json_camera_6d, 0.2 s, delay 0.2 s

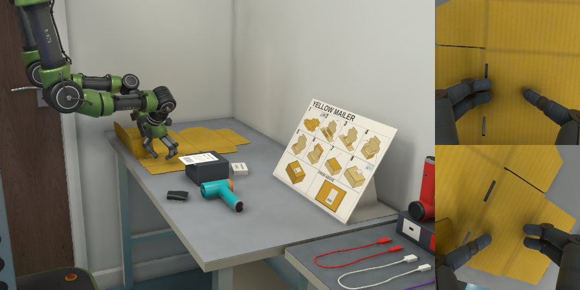R -199 49 1823, 21 91 35, 83 3 -55, 46, tips 0 -32 130, 12 31 130, -12 31 130. L -284 -24 2067, 23 87 43, 38 33 -87, 46, tips 0 32 129, 12 -31 131, -12 -31 130. Base. Camera 1429, 0 -95 -31
{"right": {"position": [-0.199, 0.049, 1.823], "rotation": [0.514, -0.409, 0.754, 0.832, 0.026, -0.554], "gripper": 0.046, "thumb": [0.000, -0.032, 0.130], "index": [0.012, 0.031, 0.130], "middle": [-0.012, 0.031, 0.130]}, "left": {"position": [-0.284, -0.024, 2.067], "rotation": [0.898, -0.360, 0.255, 0.377, 0.329, -0.866], "gripper": 0.046, "thumb": [0.000, 0.032, 0.129], "index": [0.012, -0.031, 0.131], "middle": [-0.012, -0.031, 0.130]}, "base": [0.000, 0.000, 0.000]}

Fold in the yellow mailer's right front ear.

{"right": {"position": [-0.250, 0.041, 1.840], "rotation": [0.905, -0.216, 0.367, 0.399, 0.134, -0.907], "gripper": 0.046, "thumb": [0.000, -0.032, 0.130], "index": [0.012, 0.031, 0.130], "middle": [-0.012, 0.031, 0.130]}, "left": {"position": [-0.287, -0.013, 2.070], "rotation": [0.902, -0.350, 0.253, 0.377, 0.351, -0.857], "gripper": 0.056, "thumb": [0.000, 0.041, 0.134], "index": [0.012, -0.031, 0.131], "middle": [-0.012, -0.031, 0.130]}, "base": [0.000, 0.000, 0.000]}
